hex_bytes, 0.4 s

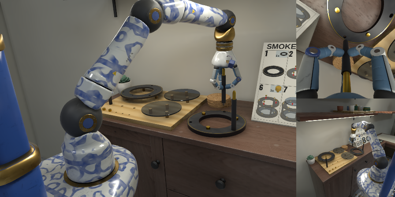R 262 318 960, -1 100 1, -87 -1 50, 10, tips 0 -12 132, 12 7 132, -12 7 132. Base. Camera 431, -3 33 94, 100 9 0

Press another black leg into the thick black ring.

7FE7EB86A800800800D88800800800800800800800800800800800800
